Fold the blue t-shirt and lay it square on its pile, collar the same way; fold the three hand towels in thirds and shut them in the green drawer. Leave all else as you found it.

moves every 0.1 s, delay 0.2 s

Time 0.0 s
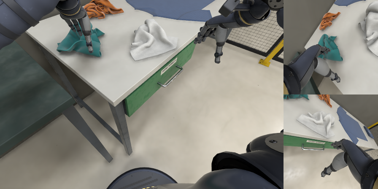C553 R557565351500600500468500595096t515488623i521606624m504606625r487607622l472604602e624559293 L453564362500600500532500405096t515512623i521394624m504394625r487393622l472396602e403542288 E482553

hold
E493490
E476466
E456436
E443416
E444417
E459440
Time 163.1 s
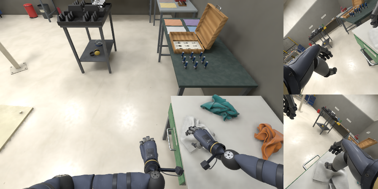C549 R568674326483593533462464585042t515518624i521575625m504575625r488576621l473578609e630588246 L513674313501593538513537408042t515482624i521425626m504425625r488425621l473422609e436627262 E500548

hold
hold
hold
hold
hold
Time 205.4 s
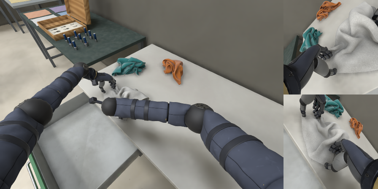C548 R477647351500600500533500594047t515516624i521578625m504578625r488578621l473580609e547590307 L449648395500600501422500437046t515484624i521422625m504423625r487422622l473420609e419583306 E500548

R500503500 Lt501501501
Rm500500501
Rt501499501 L499504500
R500503500
Li499500500
hold
Rt500498500i499499501 Lt501501500
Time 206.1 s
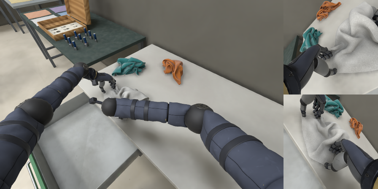C548 R477647351500600501533499594046t515517625i521578625m504578625r488578621l473580609e547590307 L449648396500600501422501437046t515484625i521422626m504423625r487422622l473420609e419583307 E500548

hold
Rt500504500i500496500m500495500r500496500l500497500 Lt501496500i500505500m500504501r500504500l500503500
Rt500505500i500493500r500495500 Lt500495500i501506500r500505500l500504500
Rm500495500l500496500 Li501506500m500505500r500505500
Rt500505500i500494500m500495500r500495500l500496500 Lt500495500i500506500m500506500r500505500l500504500
Rt500505500i500493500m500495500r500495500l500496500 Lt500495500i500506500m500506500r500506500l500504500
Rt500505500i500493500m500495500r500495500l500496500 Lt500495500i500507500m500505500r500505500l500504500
Rt500506499i500493499m500495500r500495500l500496500 Lt500494500i500507500m500506500r500506500l500504500
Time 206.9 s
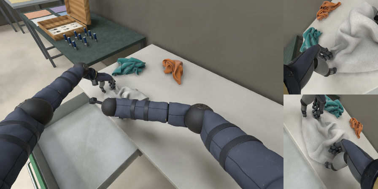C548 R477647351500600501533499594037t515520625i521571626m504572625r488573621l472575609e547590307 L449648396500600501422501437037t515481625i521428626m504428626r487428622l473424609e420583307 E500548

Rt500506499i500492499m500495500r500495500l500496500 Lt501494500i500507500m500506500r500506500l500504500
Rt500506499i500493499m500495500r500495500l500495500 Lt501493500i500507500m500506500r500506500l500505500
Rm500495500r500495500l500495500 L499504500t501493499i500507499m500506499r500506500l500505500
Rt500503500i500496500m500496500r500495500l500494500 Lt500493499i500507499m500506499r500506500l500505500
Rt500503500i500496500m500496500r500495500l500494500 Lt500494500i500507500m500505500r500506500l500505500
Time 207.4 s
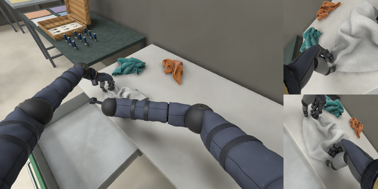C548 R477647351500600501533500594020t515527624i521561625m504563625r488565621l472569610e547590307 L449647396500600501422501437021t515474625i521438626m504438626r487437622l473431609e420583307 E500548

Rt500503500i500496500m500496500r500495500l500494500 Li500505500m500504500r500506500l500505500
Rt500504500i500495500m500496500r500495500l500494500 Lt500495500i500506500m500505500r500506500l500505500
Rt500504500i500496500m500496500r500495500l500494500 Lt500493500i500507499m500505500r500506500l500505500
Rt500505500i500495500m500496500r500495500l500494500 Lt500492499i500507498m500505500r500506500l500506500
Rt500505500i500495499m500496500r500495500l501494500 Lt501496499m500505500r500505499l500506500
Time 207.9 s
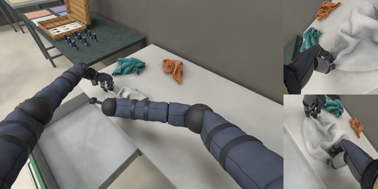C548 R477647351500600501533500594011t515531624i521555625m504557625r488557622l472560610e547590307 L448647396500600501422501437007t515468625i521446626m504445625r487446622l473439609e419583307 E500548

Rt500506500i500494499m500496500r500495500l501494500 Li499503499m500506499l500506500
Rt500502499m500495500r500495500l501495499 Lt501490497i499505498m500502498l500507500
Rm500494500r500496500 Lt501485496i499507498m500502498
Ri500498499m500494499 Lt502483496
Rt501507499i500497499m500499499 Li499508497m500503498
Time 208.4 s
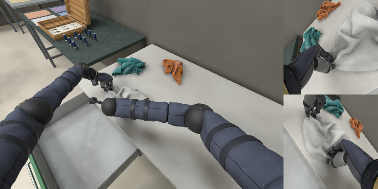C548 R477647351500600501533500594006t515531625i521551626m504553626r488549622l473550609e547590307 L448647396500600501422500437004t514468625i521449626m504449626r487453621l472449610e419583307 E500548

Rt501512498i500496499m501500499 L500504500
R500500500499501500500t502522494i499491497m501497498 L500500500t503475491i498513495m500507497
R501493501499503500500t504534487i498484493m501492496 L500493499499499500500t505464483i497520491m501510495
R501483501500505499500t505541479i497477489m501489494 L500483499499497500500t506458478i497524489m501512494
R502473500500506499500t505542479m501489494e497488506 L500472498500496500500i497524488
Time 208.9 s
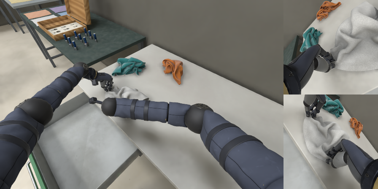C548 R477647351500600500533500594004t515532625i521550626m504552626r488547622l473549609e547590307 L448647396500600501422500437002t514465625i521448626m504448626r487453621l473451610e419583306 E500548

R503468499501506499500m500488494e499479510 L500467497501495499500
R505468499502505498500i497477488e500476511 L501468496502494498500t506459478m503511494
R507470499502504498500e502482508 L501470496502493497500
R509470500502504498500t506542479e504478509 L500470496501493497500
R510470499503504498500e505474510 L500469496502493497500
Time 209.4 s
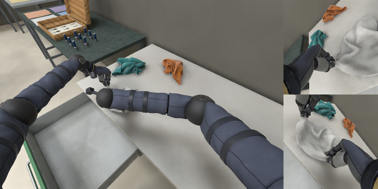C548 R479633351502600501543498590002t515534625i521550626m504551626r488547622l473549609e546582310 L449633394501600502428502431000t515463625i522449626m504450625r487453621l473451610e409579303 E500548

R512470499503503498500m502487493e508473509 L501470495502493498500
R513471498502503498500e508473508 L501470494502493498500
R515470498502504498500e509471507 L501471494502493497500
R517471498502504498500t506541478e509465507 L501472493502493497500
R518471499502504498500i496475487e512462505 L501471493502493497500
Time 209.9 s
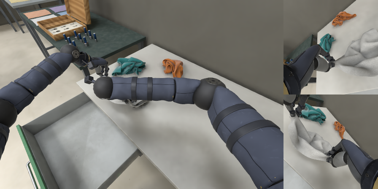C549 R485617350505600506548492587001t515535625i522551626m501551626r488547622l473549609e550568315 L449616392505600506438508422000t515463625i522449626m508450625r487453621l473451610e399574299 E500548

R516475499502503498500e510466503 L501475493501494498500
R513482499501502498500e507471502 L501482495501496499500
R508490499e503481500 L500491496500498499500t506460478
R503495500500501500500e501491500 L500495499500499499500
hold
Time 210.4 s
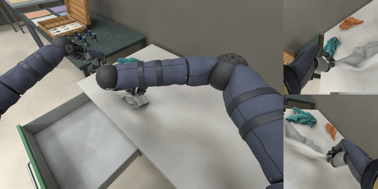C548 R494603350509599510553487583001t515535625i522551626m501551626r488547622l473549609e556549318 L450603388509599510448513415000t515462625i522449626m508449626r487453621l473451610e393570296 E500548

R500500500
hold
hold
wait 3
R503490499502499499500e503485499 L501490497502499500500
R507479498503497498500e506471498 L501479494503497499500
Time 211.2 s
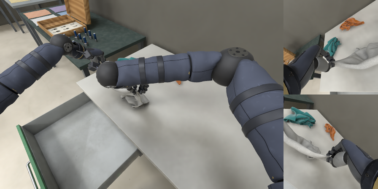C549 R494602350509599510554487583001t515535625i522551626m501551626r488547622l473549609e556548317 L450602388509599510449513415000t514462625i522449626m508449626r487453621l473451610e393570295 E500548

R511469498504495497500e510458495 L501468490504496498500
R513462497505494497500e512452492 L502462487506496497500
R514460497506495497500e514455489 L503461486506495497500
R515460498506495497500e516465489 L503460487506495497500
R515461498505494497500e519473489 L504461486505495497500
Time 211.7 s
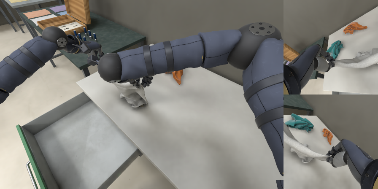C549 R498589349512598517548480586001t515535625i522552626m501551626r488547622l473549609e560531315 L450590384511598517454520414000t514462625i522449626m508449626r487453621l473451610e388567293 E500548

R515461498505494497500e520476489 L505461486505495497500
R515461498506494497500t505540479e519474486 L506461485506495497500
R515462498506494497500e518467481 L507462484506495498500
R515463498506494497500e520470480 L507462484506494498500
R516462499506494498500e523479481 L507462484506494498500
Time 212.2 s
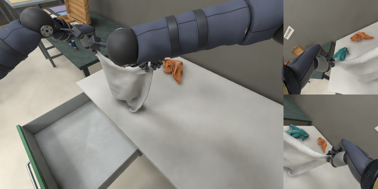C549 R507568348515595529536468587001t515536625i522552626m501551626r488547622l473549609e570515308 L453568377514595529464532412000t514462624i522450626m508449626r487453621l473451610e384561289 E500548

R516463499506493499500e527485482 L509464484506493499500
R517463499507492499500e529488482 L510464483507493499500
R518464499507492499500e529491481 L511463482507493499500
R517464498507492499500e529493480 L511464481507492500500
R516464498507492499500e529495480 L512464480507492500500
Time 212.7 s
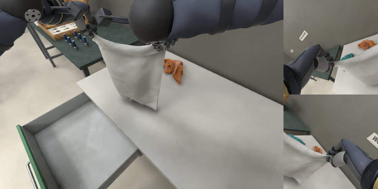C549 R515547348513590542524456587001t516536624i523552626m501551626r488547622l473549609e583503298 L457547369513590542476544414000t514462624i522450626m508449626r487453621l473451610e384554291 E500548

R517464499507493500500e529499482 L512465480506492499500
R518465500507493500500e529506485 L513465480506492499500
R518466500507492499500e528507484 L514465480507493500500
R519466500507492499500e527506482 L515466479507493500500
R518467499507493500500e524506482 L515468479506492500500
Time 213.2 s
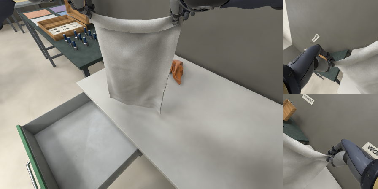C548 R524527348507583555511445583001t516537624i523553626m501551626r488547622l473549609e599502288 L463527359507583555490555417000t513461624i522450626m508448626r487453621l473451610e390544296 E500548

R514474499505494500500e518505486 L512474482505494500500
R509482500504496500500e512504490 L508482488504496500500
R504491501502498500500 L503492495
hold
hold
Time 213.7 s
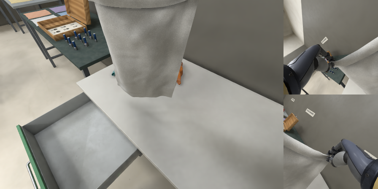C548 R532512349500577564501436577000t516537624i523553627m501551626r488547622l473549609e609505280 L470512349500577564499564423000t513461624i522450626m508448626r487453621l473451610e399531301 E500548

hold
hold
hold
B500500498
B500500491
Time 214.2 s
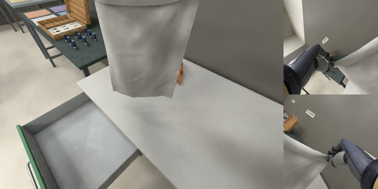C549 R533511349500577564500436577000t516537624i523553627m501551626r488547622l473549609e610505280 L470511349500577564500564423000t513461624i522450626m508448626r487453621l473451610e400531301 E500548

B500500481
L502499499 B500500469
R503500499 L503499499 B500500459
B500500449
L502500500 B500500441
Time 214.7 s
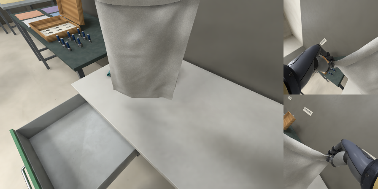C549 R533511349500577564500436577000t516537624i523553627m501551626r488547622l473549609e611505280 L470511349500577564500564423000t513461624i522450626m508448626r487453621l473451610e401531301 E500548

R501499499 B500500435
B500500430
B500500425
L501499499 B500500423
B500500422
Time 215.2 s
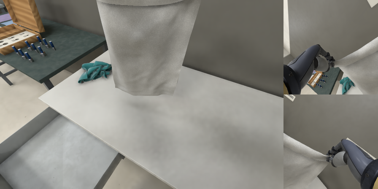C549 R533511349500577564500436577000t516537624i523553626m501552626r488547622l473549609e611505279 L470511349500577564500564423000t513461624i522450626m508448626r487453621l473451610e401531301 E500548

B500500424
B500500426
B500500431
B500500437
B500500444
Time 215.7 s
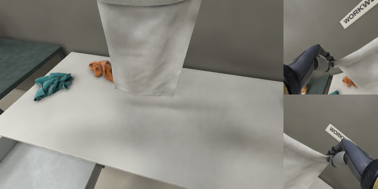C549 R533511349500577564500436577000t515537624i523553626m501552626r488547622l473549609e611505279 L471511349500577564500564423000t513461624i522449626m508449626r487453621l473451610e400531302 E500548

R499500500 B500500453
B500500463
L498500500 B500500473
R498500500 B500500484
R497500500 L497500499
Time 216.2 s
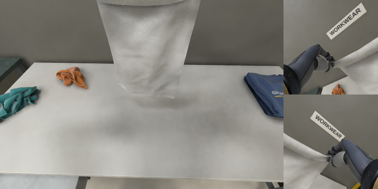C549 R533511349500577564500436577000t515537624i523553626m501552627r488547622l473549609e611505278 L471511349500577564500564423000t513461624i522449626m508449626r487453621l473451610e401531302 E500548

hold
hold
hold
hold
hold
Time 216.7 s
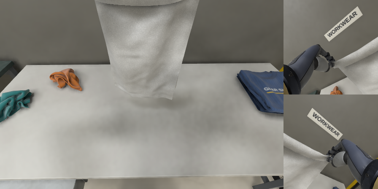C549 R533511349500577564500436577000t515537624i523553626m501552627r488547622l473549609e611505280 L470511349500577564500564423000t513461624i522449626m508449626r487453621l473451610e400531301 E500548

hold
hold
hold
hold
hold
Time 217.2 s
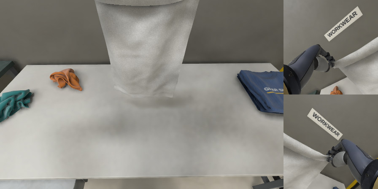C549 R533511349500577564500436577000t515537624i523553626m501552627r488547622l473549609e610505280 L470511349500577564500564423000t513461624i522449626m508449626r487453621l473451610e400531301 E500548

hold
hold
hold
hold
hold
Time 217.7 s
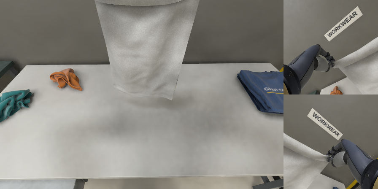C549 R533511349500577564500436577000t515537624i523553626m501552627r488547622l473549609e610505280 L470511349500577564500564423000t513461624i522449626m508449626r487453621l473451610e400531301 E500548

hold
hold
hold
hold
hold
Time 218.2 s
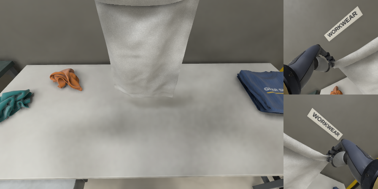C549 R533511349500577564500436577000t515537624i523553626m501552627r488547622l473549609e610505280 L470511349500577564500564423000t513461624i522449626m508449626r487453621l473451610e400531301 E500548

hold
hold
hold
hold
hold
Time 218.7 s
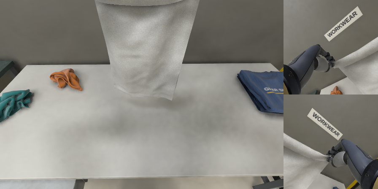C549 R533511349500577564500436577000t515537624i523553626m501552627r488547622l473549609e610505280 L470511349500577564500564423000t513461624i522449626m508449626r487453621l473451610e400531301 E500548

hold
hold
hold
hold
hold
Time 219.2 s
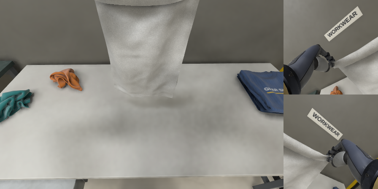C549 R533511349500577564500436577000t515537624i523553626m501552627r488547622l473549609e610505280 L470511349500577564500564423000t513461624i522449626m508449626r487453621l473451610e400531301 E500548

hold
hold
hold
hold
hold
hold
